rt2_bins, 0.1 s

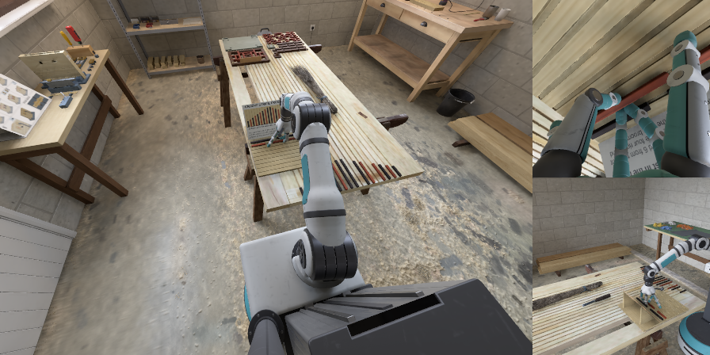R 748 -137 776, 0 0 -100, 100 -1 0, 11, tips 0 -14 146, 102 -33 138, 7 11 145, -7 11 145, -103 -33 137. Base. Head -15 56. Camera 12 168 1538, 54 -14 -83, -26 -97 0

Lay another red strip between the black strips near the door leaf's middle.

0 128 128 128 128 128 128 255 128 128 128 127 128 129 128 128 128 128 128 128 130 129 129 128 128 128 128 128
